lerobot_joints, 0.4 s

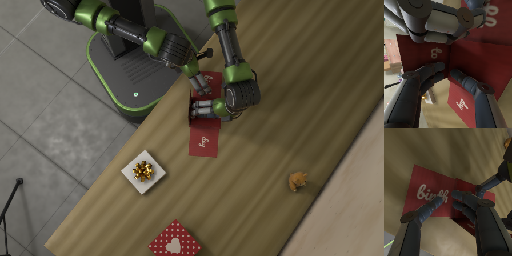R joints -31 -4 97 18 -87 39, 459 22 29, 58 17 -80, 80 -30 52, 17, tips 0 -19 147, 12 15 146, -12 15 147. L joints -18 28 54 8 -84 -109, 523 -45 34, -44 -59 -67, 40 54 -74, 11, tips 0 13 144, 12 -15 146, -12 -15 146. Torso joints 697. Base. Camera 820 -271 1281, -21 14 -97, 54 84 1
{"right_j1.pos": -31.0, "right_j2.pos": -3.9, "right_j3.pos": 97.0, "right_j4.pos": 18.3, "right_j5.pos": -86.9, "right_j6.pos": 39.0, "right_grip.pos": 14, "right_thumb_x.pos": 0.0, "right_thumb_y.pos": -19.2, "right_thumb_z.pos": 147.0, "right_index_x.pos": 11.5, "right_index_y.pos": 15.1, "right_index_z.pos": 146.2, "right_middle_x.pos": -11.5, "right_middle_y.pos": 15.4, "right_middle_z.pos": 146.5, "left_j1.pos": -18.4, "left_j2.pos": 27.6, "left_j3.pos": 53.8, "left_j4.pos": 7.6, "left_j5.pos": -83.8, "left_j6.pos": -109.4, "left_grip.pos": 9, "left_thumb_x.pos": 0.0, "left_thumb_y.pos": 13.4, "left_thumb_z.pos": 144.5, "left_index_x.pos": 11.5, "left_index_y.pos": -14.6, "left_index_z.pos": 146.3, "left_middle_x.pos": -11.5, "left_middle_y.pos": -14.6, "left_middle_z.pos": 146.3, "t1.pos": 697.5, "forward.pos": 0.0, "left.pos": 0.0, "turn_left.pos": 0.0}

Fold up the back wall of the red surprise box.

{"right_j1.pos": -31.7, "right_j2.pos": -2.8, "right_j3.pos": 96.9, "right_j4.pos": 21.6, "right_j5.pos": -84.8, "right_j6.pos": 39.2, "right_grip.pos": 22, "right_thumb_x.pos": 0.0, "right_thumb_y.pos": -27.5, "right_thumb_z.pos": 147.9, "right_index_x.pos": 11.5, "right_index_y.pos": 15.7, "right_index_z.pos": 146.7, "right_middle_x.pos": -11.5, "right_middle_y.pos": 15.7, "right_middle_z.pos": 146.7, "left_j1.pos": -18.5, "left_j2.pos": 27.5, "left_j3.pos": 53.7, "left_j4.pos": 7.7, "left_j5.pos": -83.6, "left_j6.pos": -109.4, "left_grip.pos": 16, "left_thumb_x.pos": 0.0, "left_thumb_y.pos": 22.4, "left_thumb_z.pos": 147.5, "left_index_x.pos": 11.5, "left_index_y.pos": -15.5, "left_index_z.pos": 146.8, "left_middle_x.pos": -11.5, "left_middle_y.pos": -15.5, "left_middle_z.pos": 146.8, "t1.pos": 697.1, "forward.pos": 0.0, "left.pos": 0.0, "turn_left.pos": 0.0}
